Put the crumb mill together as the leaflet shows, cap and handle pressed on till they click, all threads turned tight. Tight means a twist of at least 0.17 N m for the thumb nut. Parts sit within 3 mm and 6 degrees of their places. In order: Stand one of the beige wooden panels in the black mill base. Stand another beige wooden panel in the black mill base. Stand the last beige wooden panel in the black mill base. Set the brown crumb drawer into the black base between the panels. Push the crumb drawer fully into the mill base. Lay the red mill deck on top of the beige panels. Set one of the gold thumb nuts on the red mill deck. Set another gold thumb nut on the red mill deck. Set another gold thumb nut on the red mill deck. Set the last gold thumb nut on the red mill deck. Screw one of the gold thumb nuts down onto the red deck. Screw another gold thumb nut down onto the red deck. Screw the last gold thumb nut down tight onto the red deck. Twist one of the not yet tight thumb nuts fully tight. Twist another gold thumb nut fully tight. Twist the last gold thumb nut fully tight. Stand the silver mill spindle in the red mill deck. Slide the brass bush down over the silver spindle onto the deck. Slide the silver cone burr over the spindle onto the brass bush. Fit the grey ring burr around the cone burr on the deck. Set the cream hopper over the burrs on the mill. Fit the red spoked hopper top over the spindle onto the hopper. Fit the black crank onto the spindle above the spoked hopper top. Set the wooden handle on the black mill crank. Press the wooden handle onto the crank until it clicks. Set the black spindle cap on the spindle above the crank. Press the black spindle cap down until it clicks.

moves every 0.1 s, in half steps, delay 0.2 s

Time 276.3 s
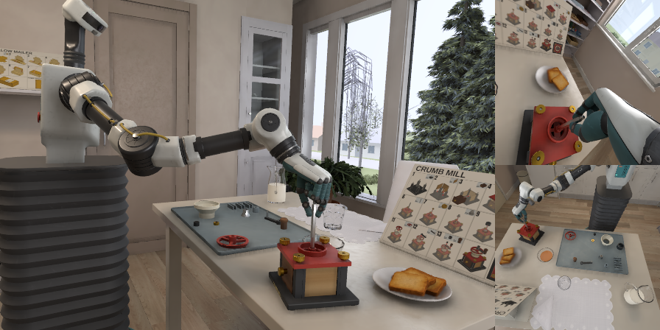C506 R538546445504600500594496465000t516537624i516556626m506545562r490543556l478541551e434514460

R497504500
hold
hold
R496494502
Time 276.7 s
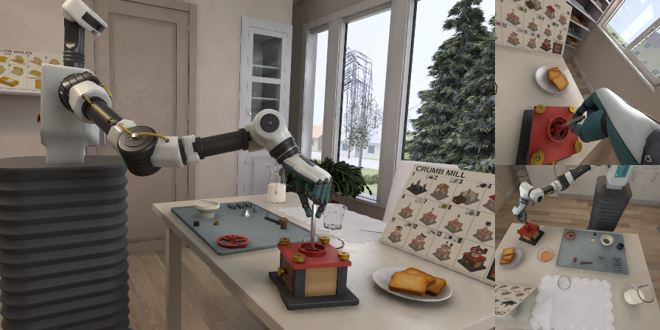C506 R538546445505600500594496465000t516537624i516556626m506545562r490543556l478541551e434514460

R496486502
hold
hold
hold
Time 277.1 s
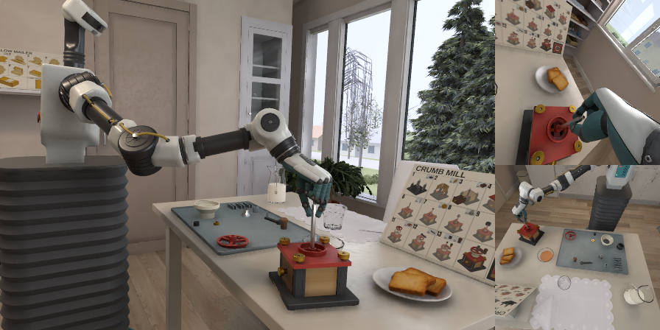C506 R538545445504600500594496465000t516537624i516556626m506545562r490543556l478541551e434514460

hold
hold
R496498499499500502500
R496502499
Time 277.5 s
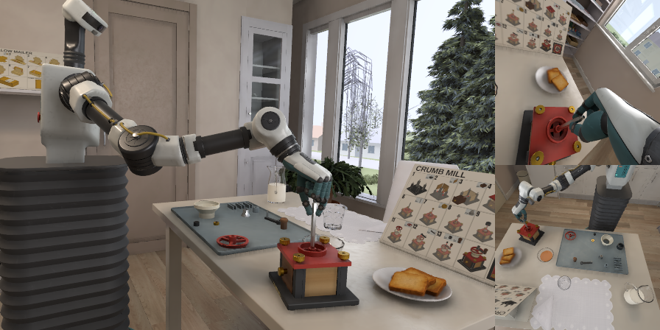C506 R538545445504600500594496465000t516537624i516556626m506545562r490543556l478541551e434514460

R496504502
R496504502
R496502502
hold
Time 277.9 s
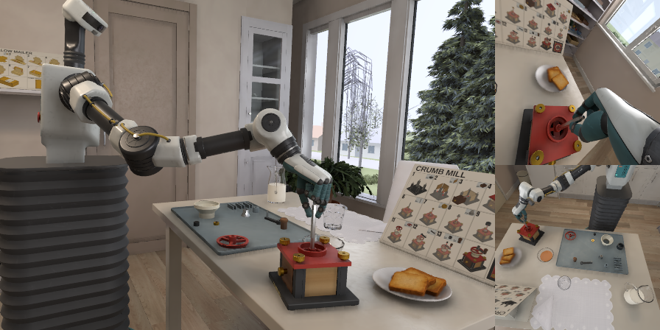C506 R538546445503600499594497465000t516537624i516556626m506545562r490543556l478541551e434514460

hold
hold
hold
R497500500
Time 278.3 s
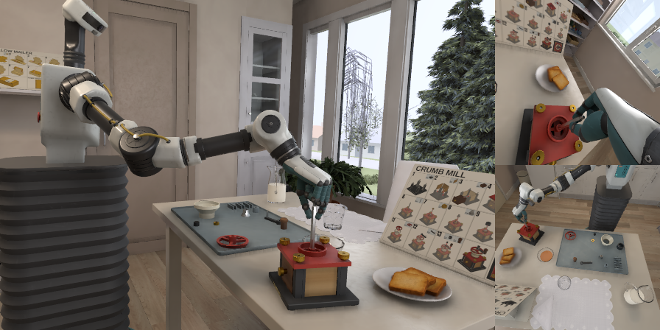C506 R538547445503600500594497465000t516537624i516556626m506545562r490543556l478541551e434514461

R496506499
R494508501
R494508501
hold
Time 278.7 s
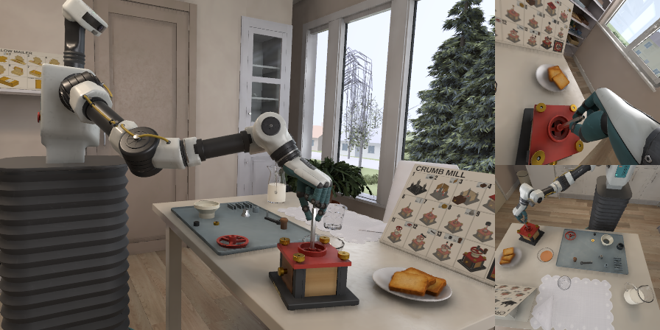C506 R538548445503600500594497465000t516537624i516556626m506545562r490543556l478541551e434515461

R497498500
hold
hold
Rt501511496i502488495
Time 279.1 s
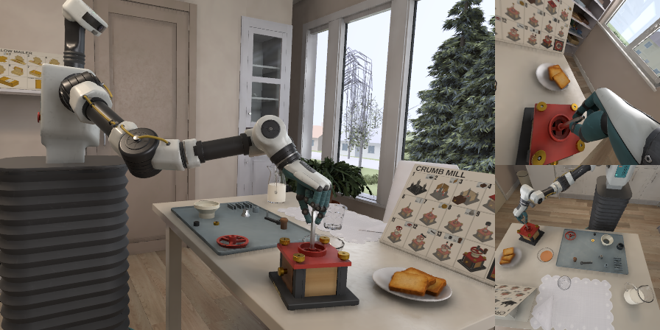C506 R538549445503600500594497465000t516537624i516556626m506545562r490543556l478541551e434515461

Rt501504499i501496499
Rt500499500i500501500
R496490502t500497500i499503500
R496470502t500495500i499505500
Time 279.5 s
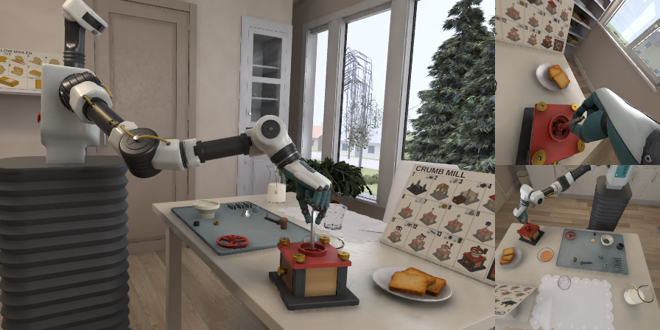C506 R538549445503600500594497465000t515536624i516557626m506545562r490543556l478541551e434515461

R494448501t500489499i499512499m500499505r500498504l500500503
R496442499t500491500i499510500m500499504r500499504l500499503
R497448500t500495500m500499508r500498507l501498506
R497466500m500500505l500499503
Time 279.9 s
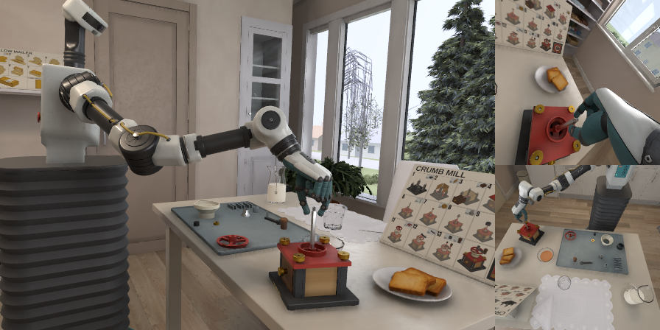C506 R538543445503600499594497465011t515528624i515565625m506544565r490542558l478541552e434514460

Rm500500503r500500504
Ri500499500m500500502r500500502l500500502
Rm500500502r500500502
Rr500500502
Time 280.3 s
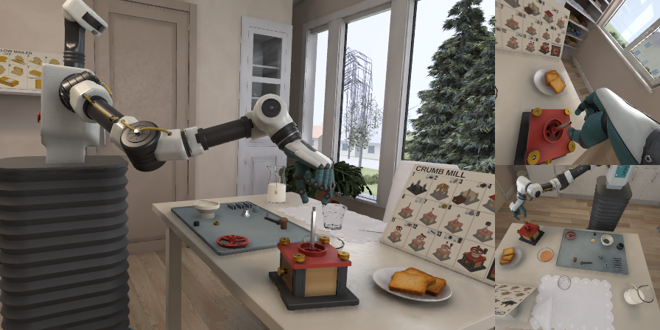C506 R538538444503600500594497465016t515525624i515569626m506544570r490541563l478540556e435511460

Rm500500502r500500502l500500502
Rm500500502
Rm500500502
R490492510501498498500t500491500i500508500
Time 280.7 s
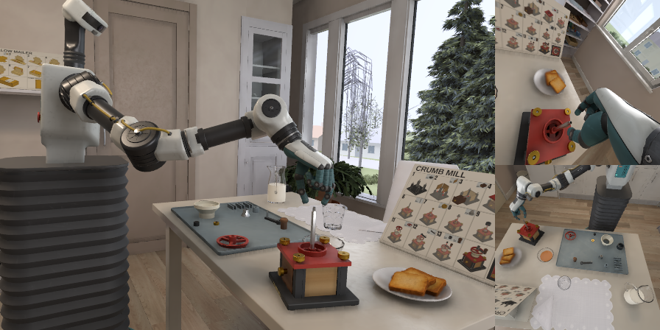C506 R538538444503600500594497465015t515525624i515568626m506543572r490541566l478540558e435511460

R481486528503492500500l501499501
R467490550504484498500t500493500
R454506573506478499500
R445524589507474500500
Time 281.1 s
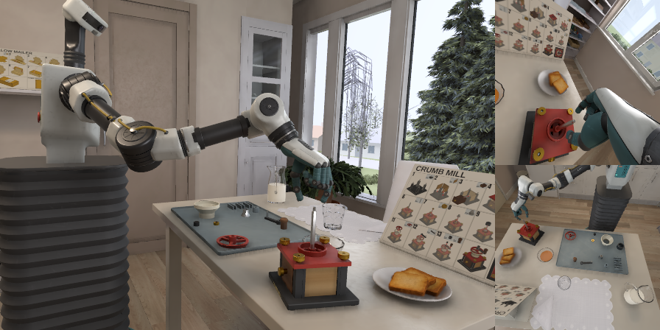C506 R536537448504600501595497469026t515518624i515575626m507543574r490541566l479539560e433511457

R441532595510472500500
R441534598510472500500
R441534598509472501500
R443534599509470501500
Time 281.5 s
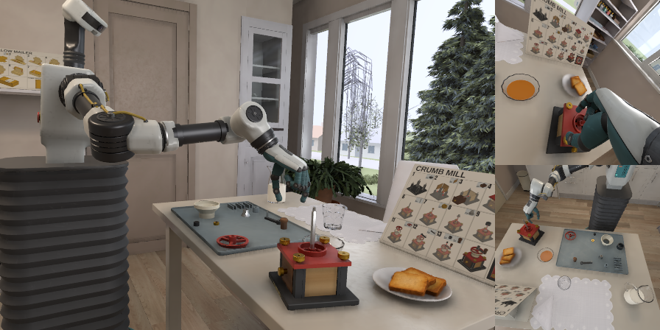C506 R525542466504600506599497487027t515517624i515576626m507543574r490541566l479539560e423505443

R445534596510470502500
R445534596510472502500
R445534596509472501500
R445532596509472501500
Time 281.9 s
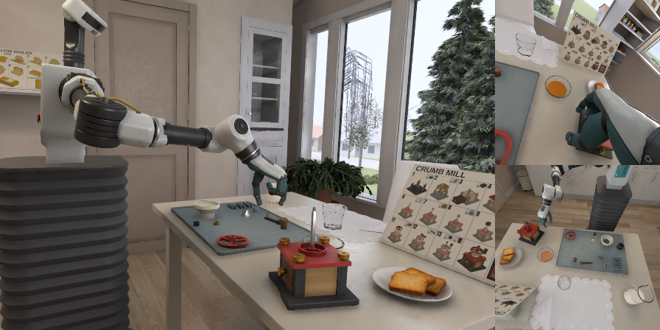C506 R515549484501599511600498505027t515517624i515576626m507543574r490541566l479539560e418497438

R446532594508472503500
R446532594508472503500
R447534597508472503500
R447534597508472503500
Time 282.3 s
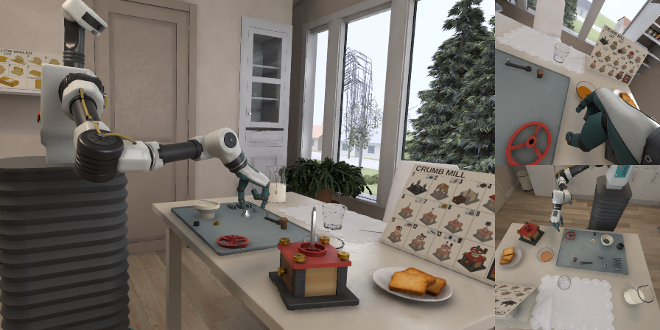C506 R502558507496598518596499527027t515517624i515576626m507543574r490541566l479539560e414516444

R448532595508472503500
R446532594507472505500
R446534594507472505500
R446534594507472505500
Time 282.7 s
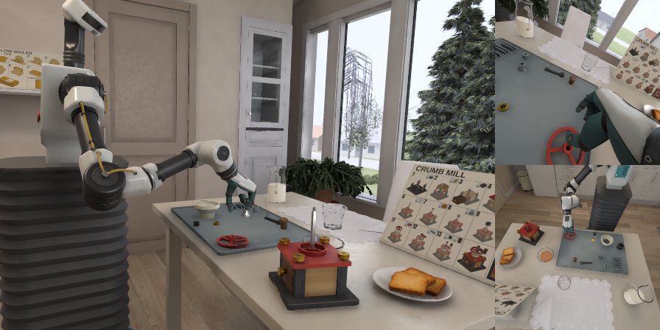C506 R491565527490597522589499546027t515517624i515576626m507543574r490541566l479539560e410537460

R446534594505472506500
R446534594505472506500
R449532594504472505500
R453530584504474505500
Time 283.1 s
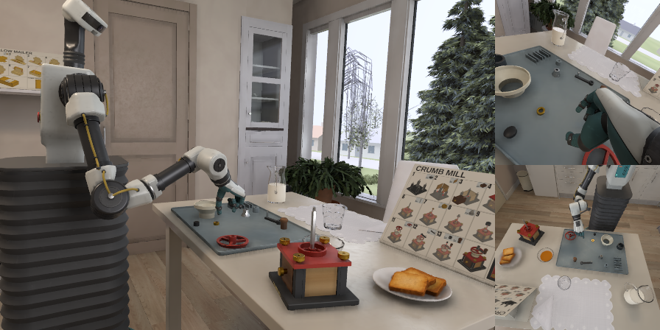C506 R481572545483596523579500562027t515517624i515576626m507543574r490541566l479539560e404551482

R462522568505480503500
R473514545503488502500
R487504522502494501500
hold
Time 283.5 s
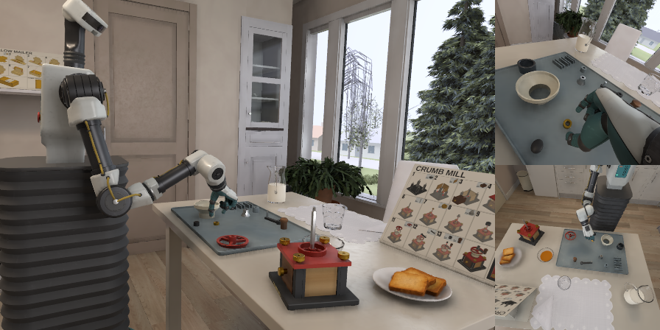C506 R470579563475594522565500576027t515517624i515576626m507543574r490541566l479539560e398557502

hold
hold
hold
R498498499
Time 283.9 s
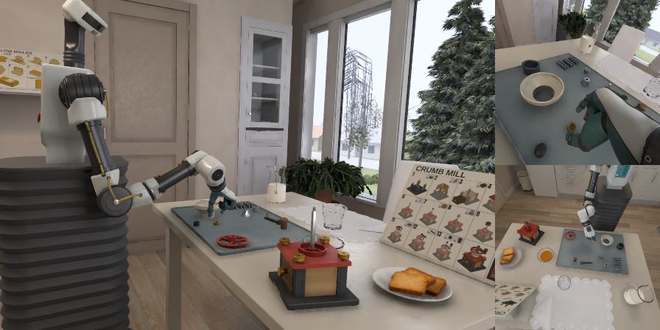C506 R470580565474594522564500577027t515517624i515576626m507543574r490541566l479539560e397557505

hold
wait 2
R500512500t500506500i500494500
R500524500
R497532500i500494500
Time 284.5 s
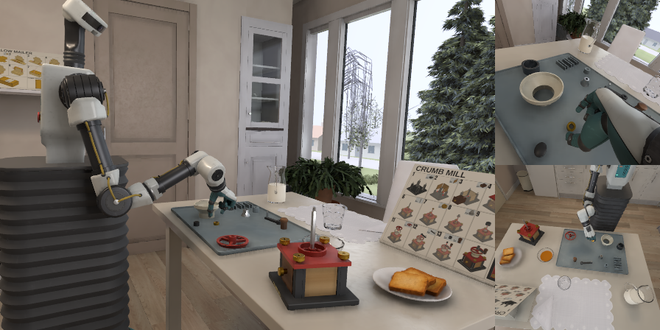C506 R470580565474594522564500577027t515517624i515576626m507543574r490541566l479539560e397557505

R497530500t500504500i500494500
R497526500t500504500i500494500
R499516502i500494500
Rt499504500i500494500
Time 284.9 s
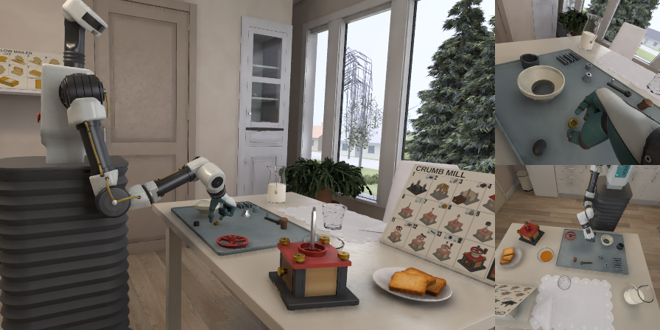C506 R470586564474594522564500577018t515523624i515570626m507543574r490541566l479539560e396557504

Rt499504500i500494500
Rt500505500i501493500
Rt499506499i501492499
Rt499507499i501492499
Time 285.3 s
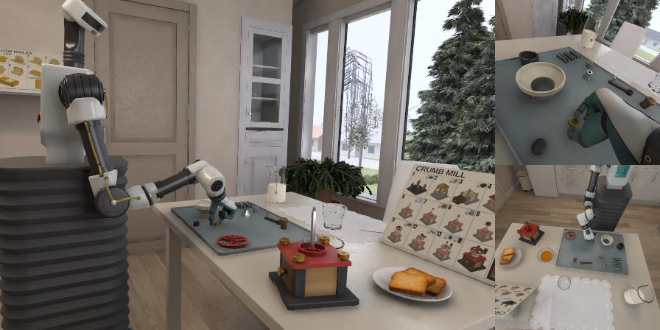C506 R470588564474594522564500577013t516525625i515564626m507543574r490541566l479539560e396557505

Rt499504499i500496499
R499498502t500509498i501492497m500500499r500500498l500501498
R499484502t500513497i502488496m500500497r500500497l501500497
R499466502t500514496
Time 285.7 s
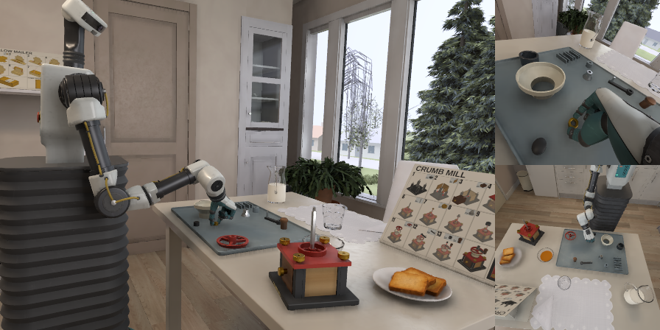C506 R470588564474594522564500577010t516526625i516559626m507543574r490541566l479539560e396557505

R499454502t500510497i501492497m500500497r500500497l501500497
R497458500t500506498i501494498m500500497r500500497
R497472500t500506499m500500497l500500498
Rm500500497r500500497l500501498
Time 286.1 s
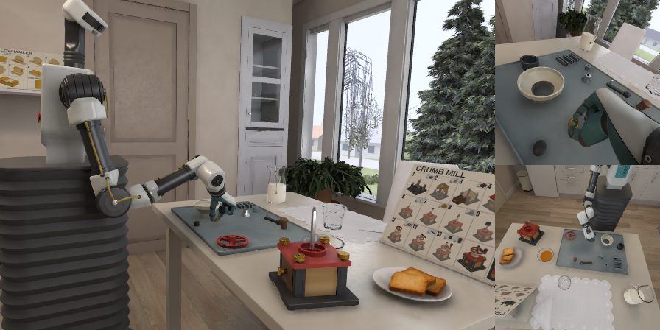C506 R470584564474594522564500577008t515528624i516559626m507544571r490540564l479539557e397557505

Rm500500497r500501498
hold
R501496498499502502500
R514488480497510500500
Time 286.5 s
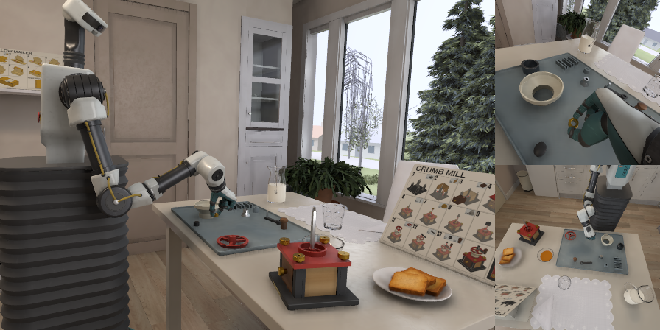C506 R470580564474594522564500577009t515527625i516559626m507544568r490541560l479540554e397557505

R528478456496518502500
R543466432496526502500
R553460420495532504500
R557458415495536504500
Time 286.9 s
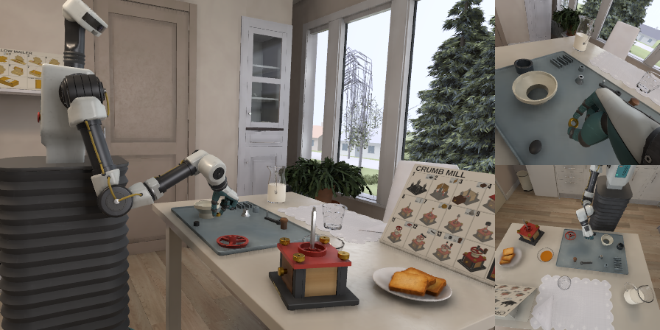C506 R472579562474594522568501573009t515527625i516559626m507544566r491541560l479540554e400556500

R557458415495538504500
R558458414493538503500
R556458413495538504500
R556458413496538502500
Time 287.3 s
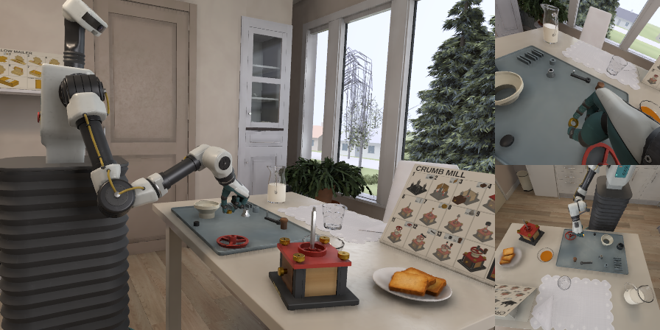C506 R485570542478594525585506552009t515527625i516559626m507544566r491541560l479540554e408549482

R555460411496538502500
R556460410497538500500
R553460410497536500500t502507498i501494498m500500501
R550460411496536499500
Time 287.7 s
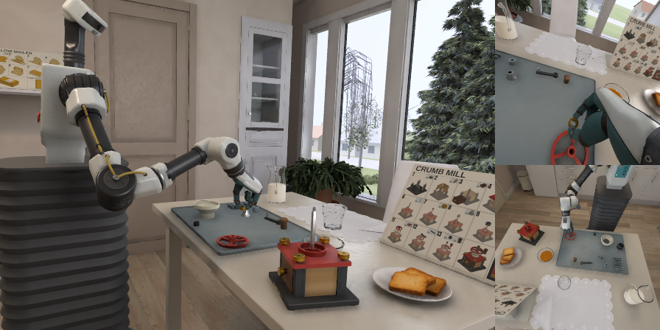C506 R498562524483595528596509527009t515527625i516559626m507544566r491541560l479540554e415538465

R551460409497538498500
R550460408500538497500
R547460408500538497500t499506499
R548460407500538497500
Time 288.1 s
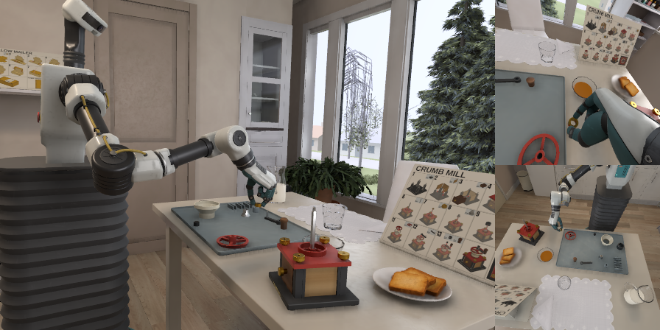C506 R510555504491595529600510500009t517528624i516559626m507544567r491541560l479540554e419524453

R547460406500538497500
R545460404500540497500
R542460405499540494500
R539460405499538494500t500507498
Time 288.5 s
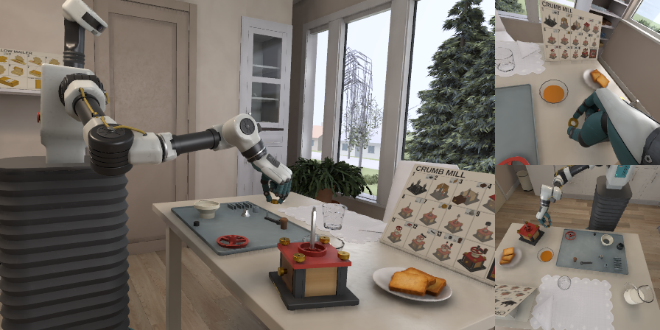C506 R521547484501595531596508473009t516527624i516559626m507544567r491541560l479540554e421511445

R538460404499538494500m500500499
R535462405500538493500
R533464408502538494500t500508498i501493498
R529470417500534493500t500509499i501492498m500500499r499501499l500501499
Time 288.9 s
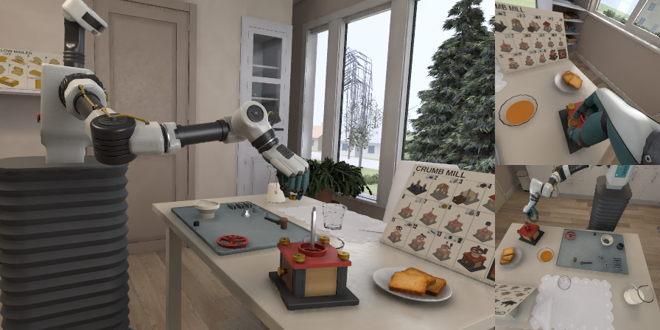C506 R530539464513595529585505447009t516527624i516559626m507544567r491541560l479540554e424506445

R524482434499526494500t500510498i501490497m500501498r499501498
R513506460500516497500t501511498i502489497l500501498
R504524483498508499500t501512497i502488496m500501498r500501498
R500520497t501511497i502489496m500500498r500501498
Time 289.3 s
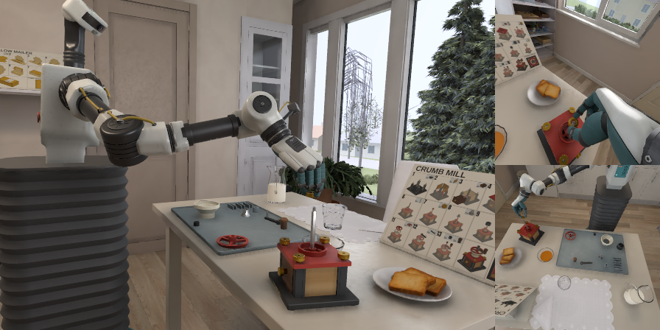C506 R537534446523594526570503428008t516528625i516559626m507544566r490542559l479541553e429507450

Rt500507498i501493498l500500499
R496496502t500506498i501494498m500499501r500500501l500500501
hold
Rt500506499m500499502r500499502l501499502
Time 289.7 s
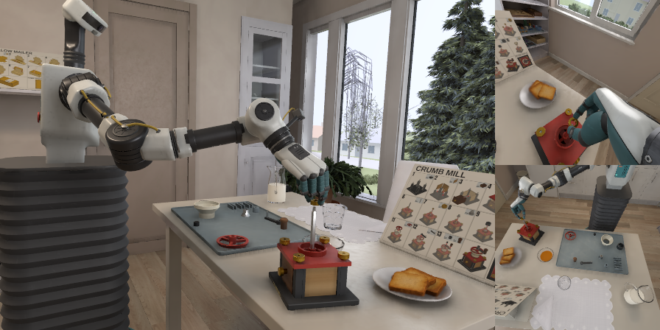C506 R539538443524594525567502426009t516528625i516559626m507545564r490543557l478541552e430510452

R496504502500500497500m500500502
R493514503498500496500
R493518503
R494520501
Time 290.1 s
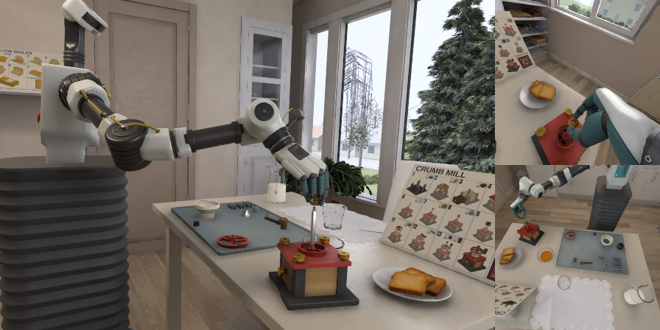C506 R539538443525594525567501426009t516527624i516559626m507544566r490542559l479541553e429510452

R496528502
R496538502
R496546502
R496550502
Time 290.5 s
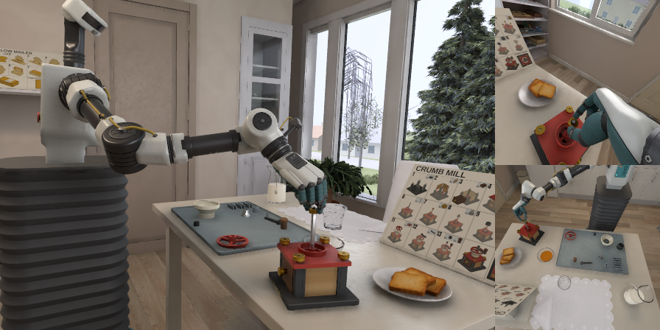C506 R538544444526594524567500426009t516527625i516559626m507544566r490542559l479540553e427512451

R497552500
R497550500
R497538500
R496524502
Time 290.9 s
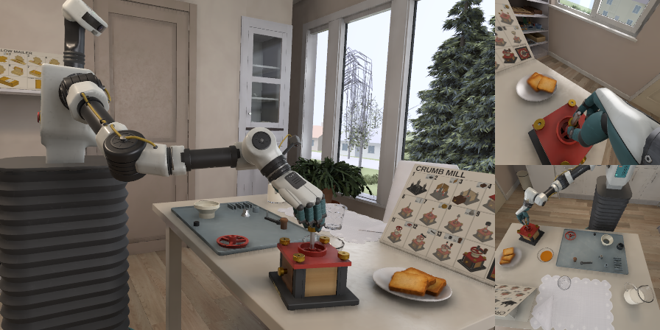C506 R538555444526594524567500426009t516527625i516559626m507544566r490542559l479540553e427517455

R496518502
R496516502
R497508500
R497500500
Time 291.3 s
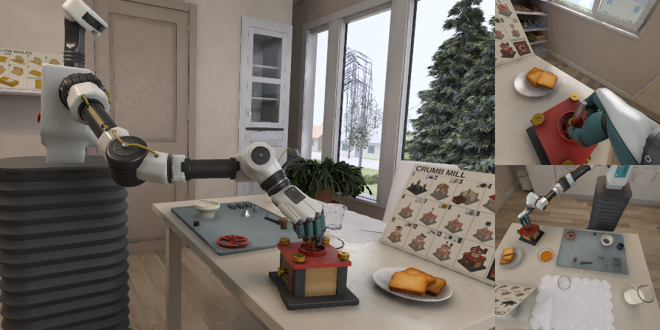C506 R538562444526594524567500426009t516527625i516559626m507544566r490542559l479540553e427521457

hold
hold
hold
R496496502t500504499i500497499
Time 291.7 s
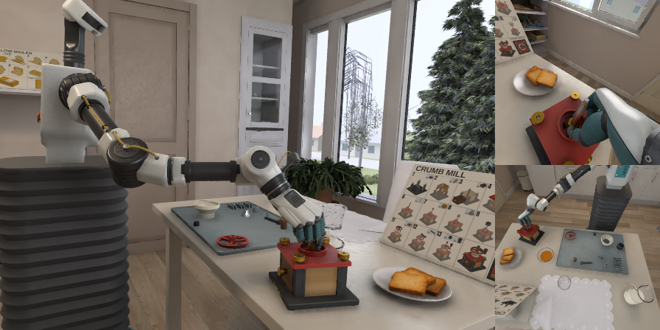C506 R538564444526594524567500426009t516527625i516559626m507544566r490542559l479540553e427521458

Rt499500500i500500501
R497494500t500498500i500502500
R497492500t500495500i500504500
R497474500t500490500i499513499m500500502r500500502l500500502
